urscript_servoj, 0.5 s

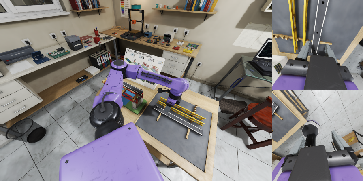R joints 162 56 44 115 90 115 -172, 398 -256 343, 0 0 -100, -1 -100 0, 94. L joints 94 67 81 117 -59 -103 19, 446 269 112, 0 0 -100, -89 -46 0, 54. Torso joints 732. Head 62 47. Camera 88 71 648, 32 60 -73, 88 -47 0
servoj([2.8199, 0.9856, 0.7750, 2.0152, 1.5680, 2.0085, -3.0104]) # right
rq_move(0) # right
servoj([1.6368, 1.1763, 1.4175, 2.0421, -1.0321, -1.7895, 0.3252]) # left
rq_move(109) # left
set_torso([0.732])
set_head([1.0828, 0.8192])

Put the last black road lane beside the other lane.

servoj([2.8208, 0.9858, 0.7749, 2.0166, 1.5694, 2.0082, -3.0093]) # right
servoj([1.5158, 0.9141, 1.4204, 1.8578, -1.1616, -1.6660, 0.3602]) # left
set_head([1.0799, 0.8194])
